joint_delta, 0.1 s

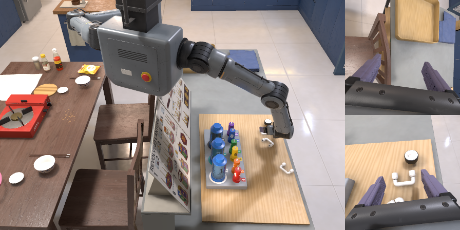R joints 22 69 -91 61 28 32 -107, 386 -545 71, 65 43 -62, 55 -84 0, 82. L joints 76 63 -86 96 -48 -12 -46, 609 327 329, 52 -22 -83, 19 -91 36, 94. Torso joints 606. Base. Camera -1018 -620 1304, 68 33 -65, 42 -91 -2

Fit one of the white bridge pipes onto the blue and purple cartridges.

R507490486489509496510500 L501500500500499501500500 T499
